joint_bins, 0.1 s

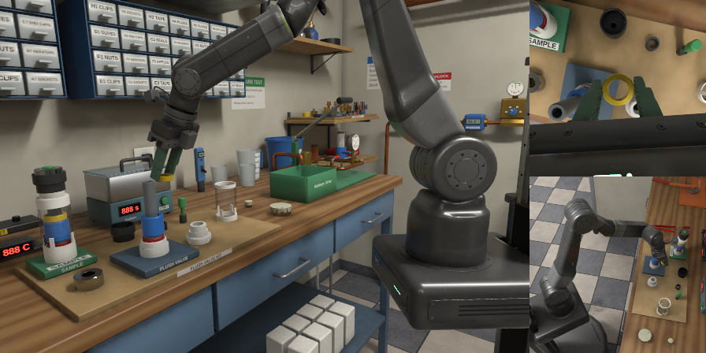R joints 1 33 85 -13 40 -151, 642 -104 182, 38 -15 -91, -37 -93 0, 39. Torso joints 499. Base. Camera 409 684 321, 1 -98 -19, -100 0 -3

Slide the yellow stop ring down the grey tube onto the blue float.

122 126 126 129 133 127 79 128 128 128 128
